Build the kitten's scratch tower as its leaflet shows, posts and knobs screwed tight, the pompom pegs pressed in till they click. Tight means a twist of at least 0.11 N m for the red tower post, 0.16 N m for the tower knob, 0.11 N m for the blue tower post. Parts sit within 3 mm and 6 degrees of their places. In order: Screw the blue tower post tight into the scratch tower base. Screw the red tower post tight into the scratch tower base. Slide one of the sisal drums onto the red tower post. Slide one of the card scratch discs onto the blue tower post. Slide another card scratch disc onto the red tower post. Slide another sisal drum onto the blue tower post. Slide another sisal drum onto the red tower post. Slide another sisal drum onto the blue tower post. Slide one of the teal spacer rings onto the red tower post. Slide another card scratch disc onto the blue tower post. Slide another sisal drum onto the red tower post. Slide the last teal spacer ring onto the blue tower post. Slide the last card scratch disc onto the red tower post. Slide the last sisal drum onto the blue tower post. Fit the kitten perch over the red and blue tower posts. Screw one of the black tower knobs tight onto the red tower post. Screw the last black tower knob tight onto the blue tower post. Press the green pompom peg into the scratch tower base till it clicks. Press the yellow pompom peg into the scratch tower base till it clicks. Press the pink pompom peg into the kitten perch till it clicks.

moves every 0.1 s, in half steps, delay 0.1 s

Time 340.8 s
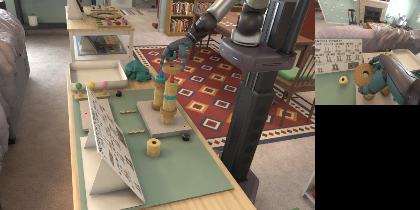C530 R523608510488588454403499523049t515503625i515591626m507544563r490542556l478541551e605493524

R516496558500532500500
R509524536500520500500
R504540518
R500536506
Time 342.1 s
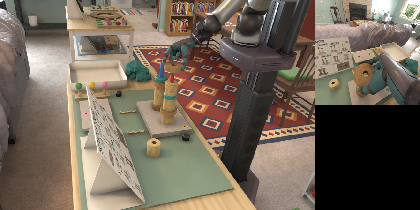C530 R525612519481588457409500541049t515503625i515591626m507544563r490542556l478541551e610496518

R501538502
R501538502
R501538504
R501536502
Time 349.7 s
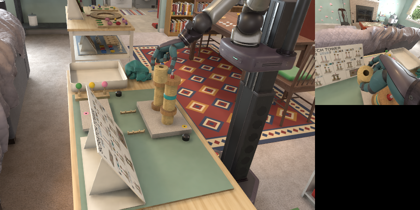C530 R511606497484588456406499534034t515514624i515580625m507545562r490542556l478542551e605497517

R509470631500494500500
R509470631500494500500
R509470631500494500500
R509470631500494500500
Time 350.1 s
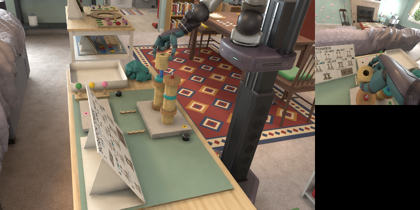C530 R512601519485588455405500530034t515514624i515580625m507545562r490542556l478542551e601488535

R509470631500494500500t502514499r500501500
R509472629500494500500
R509488620500494500500
R508508608e477502510
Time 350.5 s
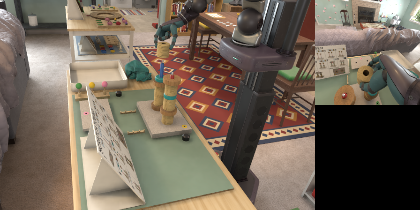C530 R513596541487588454404499527034t516513625i515579625m507545562r490543556l478542551e601483555

R508534572501496498500e448512478
R503544536
R501536511
hold
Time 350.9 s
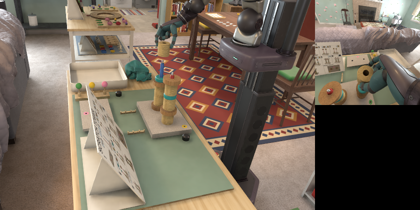C530 R514601552489588454403500525034t516513625i515579625m507545562r490543556l478542551e594484555

hold
hold
R503512503
R503524503
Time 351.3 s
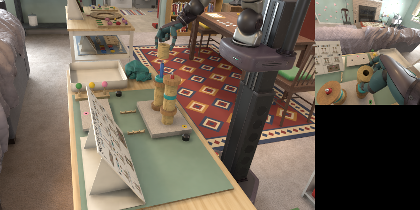C530 R514602552488588454403500525034t516513625i515579625m507545562r490543556l478542551e591485553

R503534503
R503534503
R504534501
R503534503
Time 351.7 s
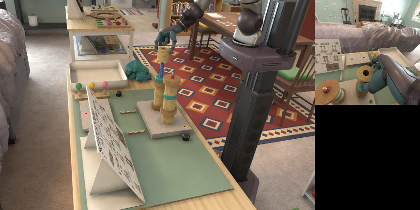C530 R514608553489588454403500525034t516513625i515579625m507545562r490543556l478542551e585487549

R501534502
R501538502
R501552502
R501566502
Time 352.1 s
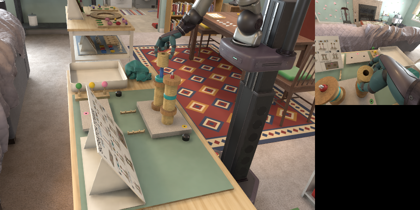C530 R514614553488588454403500525034t516514625i515580625m507545562r490543556l478542551e577492545

R501566502e418564457
R502556501e433558463
R503542503e451546473
R503530503e465534484
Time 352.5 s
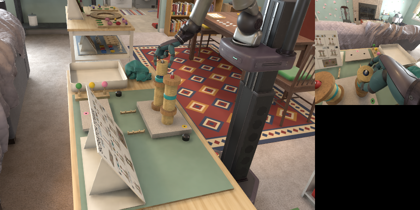C530 R514625553489588454403500524034t516514625i515580625m507545562r490543556l478542551e564501539

R503518503e479522492
Re490510497
hold
hold
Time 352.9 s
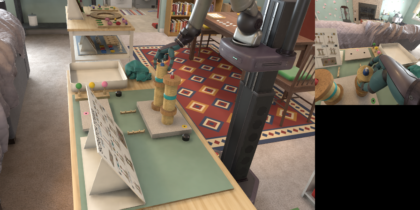C530 R514629553488588454403500525034t516514625i515580625m507545562r490543556l478542551e559506537

R502500501t500510499i500490499
Rt500503500i500496500
Rt500499500i500501500
R501494502t500497500i501503500
R501470502t500495500i500505500
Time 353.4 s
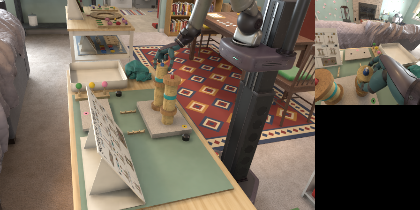C530 R514629553488588454403500525036t516513625i515582625m507545562r490543556l478542551e559506536

R499440502t500497500i500502500m500499503r500499502l500499501
R495406503t500499500i499500500m500499505r500498503l500498504
R488390505500502500500i500499500m500498507r500499503l500499503
R475412510504512499500t499501500i500499500m500499507r500498506l501499506
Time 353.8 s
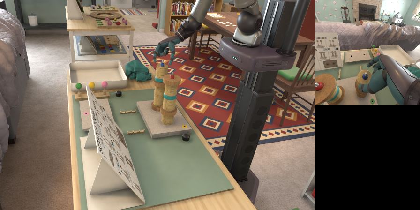C530 R514618553488588454403500525040t516509625i515584625m507544566r490542558l478540553e568498541

R459450514507524496500m500500506r500499505l501499504
R444492516510534492500r500500504l500500503
R436520516511540490500m500500503r500500502l500500502
R429536518511544490500r500500502e458542433
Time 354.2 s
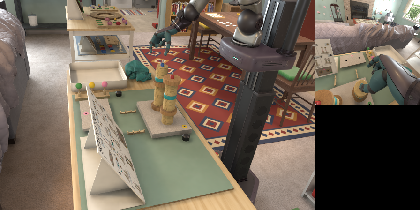C530 R506610555485590459408501538039t515510625i515584625m507544573r490541564l478540558e581490546

R426544520511546490500
R422546521513546491500l501500501
R422546522513546491500r500500501
R422546522513546491500
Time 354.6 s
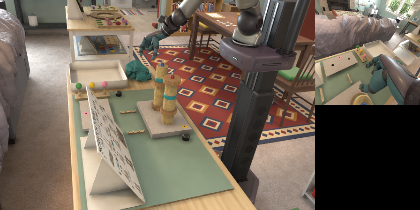C530 R493618559481594470421503561038t515510625i515584625m507543574r490541565l479539559e573497535

R422546522513546491500
R420546522513544491500
R420546522513544491500
R420546522512544493500
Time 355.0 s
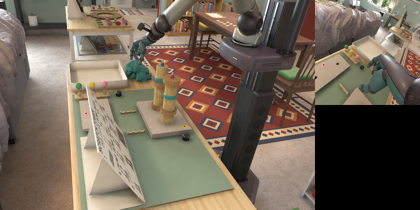C530 R479626563480596482441502580038t515510625i515584625m507543574r490541566l479539559e562508528

R422548521512544493500
R431552517510540492500
R442556516508534492500
R464560511505522495500e451572504
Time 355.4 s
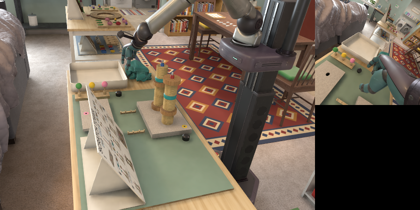C530 R466635566482598494463499593038t515510625i515584625m507543574r490541566l479539559e551522525

R483560508
R497542503
hold
hold
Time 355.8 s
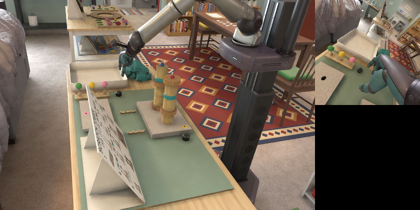C530 R462644567483599497470498595038t515510625i515584625m507543574r490541566l479539559e544533526

hold
B501500500
B509500500
B522500500
R498502501 B536500500
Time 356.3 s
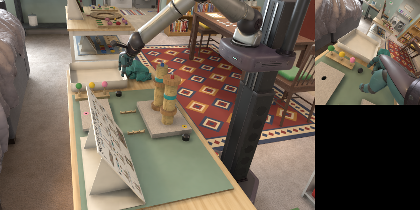C530 R462644567483598497469498595038t515510625i515584625m507543574r490541566l479539559e543533525

B544500500
B543500499
B533501499
B517501500
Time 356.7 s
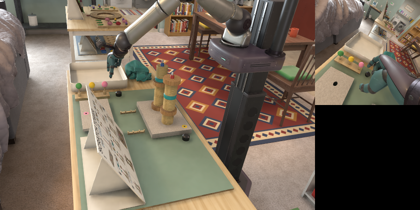C530 R445645562483599497469498595038t515510625i515584625m507543574r490541566l479539559e527534520

hold
hold
hold
hold
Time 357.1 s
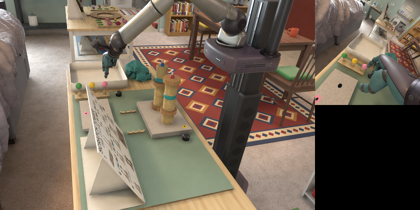C530 R443644561483598497469498595038t515510625i515584625m507543574r490541566l479539559e524533518

hold
hold
hold
hold
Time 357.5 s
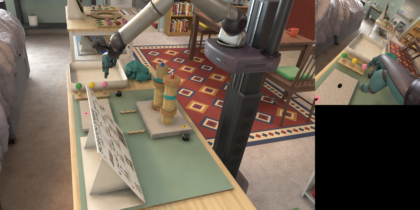C530 R442644561483599497469498595038t515510625i515584625m507543574r490541566l479539559e524533519

R501506502e498510501
R501522502e498524501
R501540502e498542499
R502550501e498552499
R502550501e500554500
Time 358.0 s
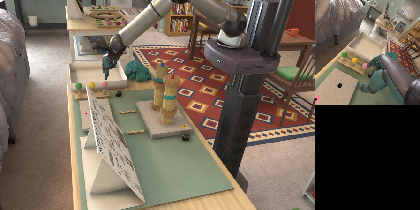C530 R442648561483599497469498595038t515510625i515584625m507543574r490541566l479539559e523537519

R502540501e499544502
R501522502e499528502
hold
hold
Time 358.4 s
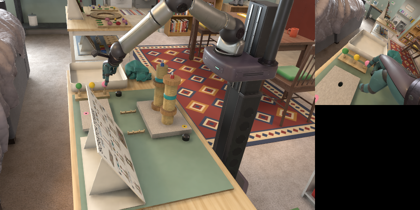C530 R442655561483598497469498595038t515510625i515584625m507543574r490541566l479539559e523544519

hold
R485524496
R467548491
R446578486
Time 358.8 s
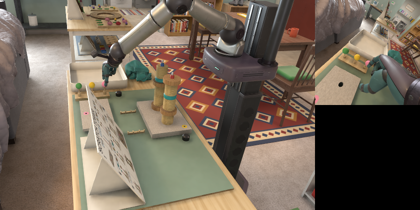C530 R441657560483598497469498595038t515510625i515584625m507543574r490541566l479539559e523545519

R436590483
R444580485
R460558487
R477534494498500501500
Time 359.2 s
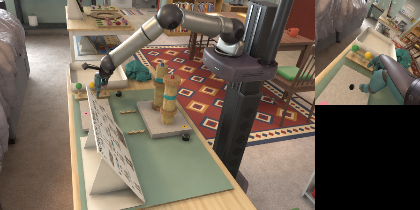C530 R430671557483599497469498595038t515510625i515584625m507543574r490541566l479539559e516561521

R486520496
hold
hold
R500500500
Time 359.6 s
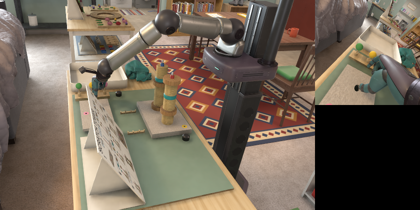C530 R428675557483598496469498595038t515510625i515584625m507543574r490541566l479539559e514567522

hold
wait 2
R500520500
R500540500
R499550502500502500500
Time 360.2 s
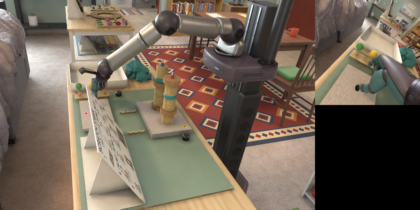C530 R428676556483598496469498595038t515510625i515584625m507543574r490541566l479539559e514567523

R498544501
R499534502
R502528501
R502524501
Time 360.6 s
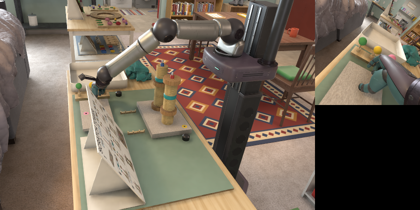C530 R427684556483598496470498595038t515510625i515584625m507543574r490541566l479539559e513575523

R502522501
R501514502
R501508502
R502502501
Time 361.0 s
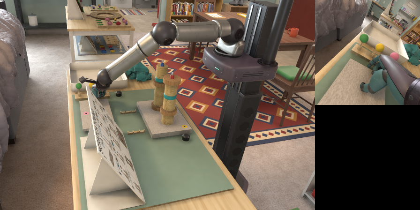C530 R427688556483598496470498595037t515511625i515584625m507543574r490541566l479539559e513579524

hold
Rt500498499
Rt500503499i500495500
R502500499500498500500t500504500
Rt500499500i500495500
R502498499t500499500i500495500
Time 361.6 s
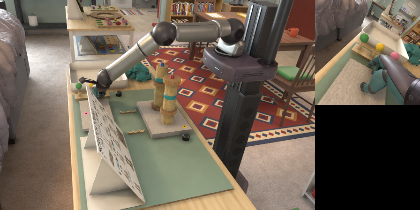C530 R427688556483598496470498595033t515513624i515580625m507543574r490541566l479539559e512579524

Rt500498500i500495500
Ri500495500
Rt500511499i501491499m500500499r500500499l500500499
Rt501523496i502481496m500500497r500500497l500500497
Rt502532493i503472492
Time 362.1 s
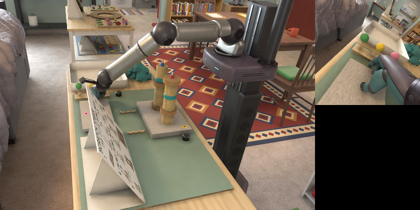C530 R427688556483598496469498595031t515514624i515576626m507543574r490541566l479539559e513579523

Ri504471492m500500497r500500497
Rt503531492i505469491m500500497r500500497l501501498
Rt503531492m500500497l501501498
Ri503469490m500500497r500500497l501501498
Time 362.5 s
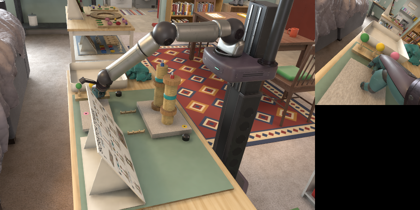C530 R427688556483598496469498595028t516516624i516575626m507543570r490540562l479540556e513579523

Rm500500497r500500497l500500498
hold
Rm500500497r500501497l500500498
hold
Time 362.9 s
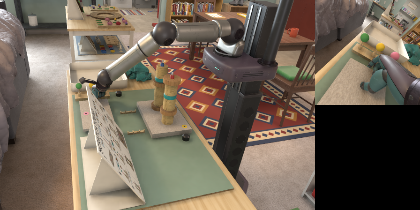C530 R427688556483598496469498595028t515516624i516575625m507543566r490540559l479540553e513579523

R501490502
R501482502m500501498r499501499l500501499
R501476502
R502472501
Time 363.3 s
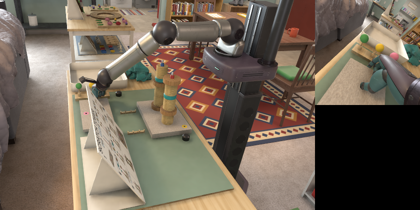C530 R427687556483598496469498595028t515516624i515575625m507544564r490542557l479541552e513578523

R500462500i503470491m500501499r500501499
R500452500
R502434501
R504420501
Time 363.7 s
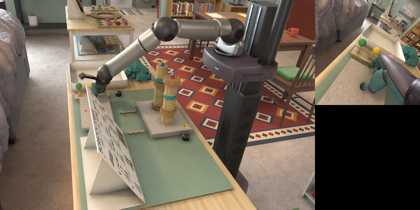C530 R427681556483598497469497595029t515515625i514574625m507545563r490542556l478542551e513574522

R509410505e509424505
R515408506e514416508
R527402509
R536394512
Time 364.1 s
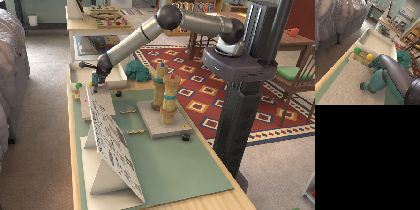C530 R429666556482598497469497595029t515515625i514574625m507545562r490543556l478542551e516561521

R546386514
R549380517
R551378518
R551376518
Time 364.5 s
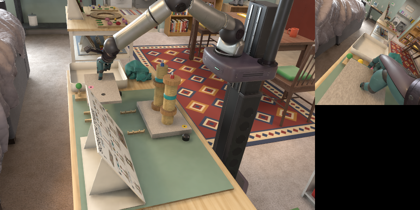C530 R436647559482598497469497595029t515515625i514574625m507545562r490543556l478542551e523544521

R552376516
R554376516
R557380517e570406531
R566384516e578410533
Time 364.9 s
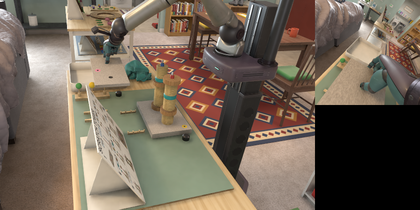C530 R445626561482598497469497595029t515515625i514574625m507545562r490543556l478542551e534526523

R579396513499498498500e587414531
R595408509e599420526
R609430502501494498500e606428522
R621448497502494501500e610436523
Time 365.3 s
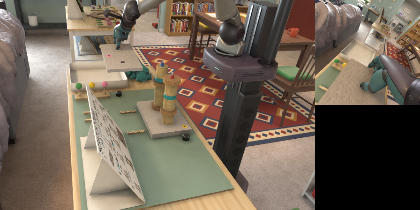C530 R458609563483598497468497595029t515515625i514574625m507545562r490543556l478542551e549511527

R628472493502492501500e609444525
R631486489502492501500e608452531
R633498490502492501500e603458540
R631502489502492501500e599462555
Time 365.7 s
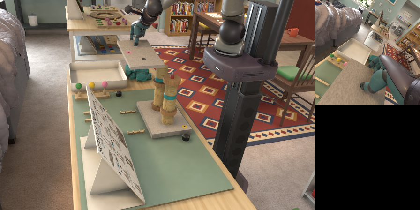C530 R480604562482598499464494593029t515515625i514574625m507545562r490543556l478542551e568501530

R625502490502492501500e591468572
R612502491502494499500e575472582
R586502494501496498500e552480576
R559500497501498498500e532488560
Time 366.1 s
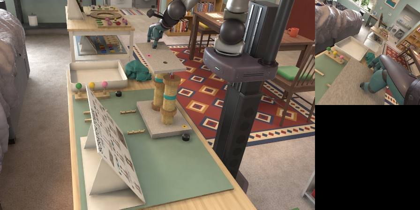C530 R500604559481598501460491591029t515515625i514574625m507545562r490543556l478542551e585495541

R533500499498498499500e516494540
R519498499e509498527
R510498501e506498518
Re503500513
